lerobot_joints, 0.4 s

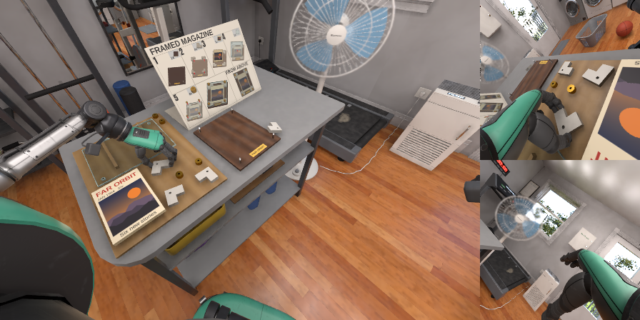R joints -3 42 8 134 5 -50 35, 524 -323 1003, 66 -14 -74, 75 -3 67, 96, tips 15 -12 123, 21 106 124, 4 106 125, -13 107 122, -28 104 102. L joints -1 66 5 91 100 -72 -68, 423 422 823, 0 0 -100, -48 88 0, 46, tips 15 -16 124, 24 -78 125, 6 -78 125, -10 -40 63, -21 -39 57. Torso joints 246. Base. Head 19 42. Camera 131 28 1295, 61 25 -75, 33 -94 -4
{"right_j1.pos": -3.3, "right_j2.pos": 41.5, "right_j3.pos": 8.5, "right_j4.pos": 134.3, "right_j5.pos": 4.5, "right_j6.pos": -49.9, "right_j7.pos": 34.8, "right_grip.pos": 100, "right_thumb_x.pos": 15.0, "right_thumb_y.pos": -12.1, "right_thumb_z.pos": 123.1, "right_index_x.pos": 21.1, "right_index_y.pos": 105.7, "right_index_z.pos": 124.2, "right_middle_x.pos": 4.0, "right_middle_y.pos": 106.4, "right_middle_z.pos": 125.3, "right_ring_x.pos": -12.5, "right_ring_y.pos": 106.8, "right_ring_z.pos": 121.6, "right_little_x.pos": -28.1, "right_little_y.pos": 104.4, "right_little_z.pos": 102.2, "left_j1.pos": -0.7, "left_j2.pos": 65.5, "left_j3.pos": 5.5, "left_j4.pos": 91.4, "left_j5.pos": 99.7, "left_j6.pos": -71.7, "left_j7.pos": -68.5, "left_grip.pos": 48, "left_thumb_x.pos": 15.1, "left_thumb_y.pos": -16.4, "left_thumb_z.pos": 124.0, "left_index_x.pos": 23.8, "left_index_y.pos": -77.7, "left_index_z.pos": 125.0, "left_middle_x.pos": 6.4, "left_middle_y.pos": -78.0, "left_middle_z.pos": 124.9, "left_ring_x.pos": -10.0, "left_ring_y.pos": -40.1, "left_ring_z.pos": 63.5, "left_little_x.pos": -20.9, "left_little_y.pos": -39.1, "left_little_z.pos": 57.4, "t1.pos": 246.0, "forward.pos": 0.0, "left.pos": 0.0, "turn_left.pos": 0.0, "pan.pos": 19.5, "tilt.pos": 42.3}

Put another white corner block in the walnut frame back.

{"right_j1.pos": -3.2, "right_j2.pos": 41.5, "right_j3.pos": 8.3, "right_j4.pos": 134.1, "right_j5.pos": 4.4, "right_j6.pos": -49.8, "right_j7.pos": 34.8, "right_grip.pos": 100, "right_thumb_x.pos": 14.9, "right_thumb_y.pos": -12.0, "right_thumb_z.pos": 123.1, "right_index_x.pos": 21.1, "right_index_y.pos": 105.6, "right_index_z.pos": 124.3, "right_middle_x.pos": 3.9, "right_middle_y.pos": 106.3, "right_middle_z.pos": 125.3, "right_ring_x.pos": -12.6, "right_ring_y.pos": 106.7, "right_ring_z.pos": 121.6, "right_little_x.pos": -28.1, "right_little_y.pos": 104.3, "right_little_z.pos": 102.2, "left_j1.pos": 6.7, "left_j2.pos": 68.7, "left_j3.pos": 1.9, "left_j4.pos": 92.7, "left_j5.pos": 100.0, "left_j6.pos": -71.9, "left_j7.pos": -59.6, "left_grip.pos": 33, "left_thumb_x.pos": 17.1, "left_thumb_y.pos": -37.7, "left_thumb_z.pos": 120.1, "left_index_x.pos": 22.9, "left_index_y.pos": -67.3, "left_index_z.pos": 123.8, "left_middle_x.pos": 6.3, "left_middle_y.pos": -67.0, "left_middle_z.pos": 122.9, "left_ring_x.pos": -9.9, "left_ring_y.pos": -40.6, "left_ring_z.pos": 58.7, "left_little_x.pos": -20.5, "left_little_y.pos": -39.2, "left_little_z.pos": 54.5, "t1.pos": 246.5, "forward.pos": 0.2, "left.pos": -0.1, "turn_left.pos": 0.0, "pan.pos": 19.5, "tilt.pos": 42.2}
